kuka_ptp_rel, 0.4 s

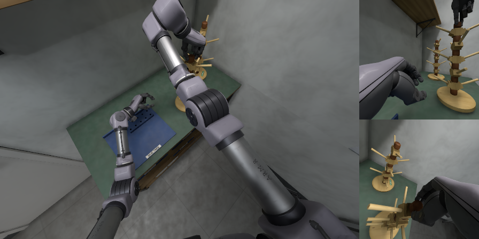R joints 83 -18 25 -41 -105 79, 705 -172 385, 0 0 -100, 30 -96 0, 25, tips 15 26 124, 22 66 126, 5 65 126, -12 43 56, -28 41 51. L joints 27 -2 81 59 -53 -19, 666 63 145, 21 -76 -61, -85 16 -50, 22, tips 15 -29 125, 22 -66 125, 5 -65 125, -11 -40 66, -27 -38 59. Torso joints 510. Base. Camera 221 -13 752, 43 -9 -90, -21 -98 0

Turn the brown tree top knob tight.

R: PTP_REL {A1 -0.87, A2 -0.11, A3 0.61, A4 -0.28, A5 -0.03, A6 0.37}
R: SET_thumb({thumb_x -3.6, thumb_y -30.9, thumb_z 11.0})
R: SET_index({index_x 1.0, index_y 18.1, index_z 5.3})
R: SET_middle({middle_x 0.0, middle_y 15.7, middle_z 6.2})
L: GRIP(22.0)
